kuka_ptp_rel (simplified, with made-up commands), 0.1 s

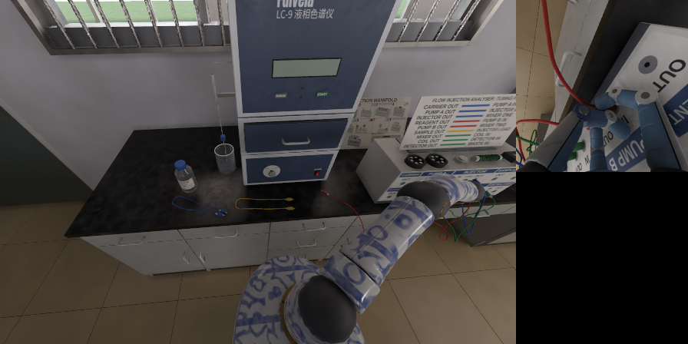R joints 55 69 -27 51 58 61 -88, 432 -575 45, 46 -2 -89, 89 -5 46, 16, tips 0 28 103, 8 -5 124, -8 -6 124. Torso joints 544. Base. Head -5 47. Camera 17 144 748, 68 -6 -73, -9 -100 0

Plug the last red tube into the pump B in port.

GRIP(12.4)
SET_thumb({thumb_x 0.0, thumb_y 0.1, thumb_z -1.0})
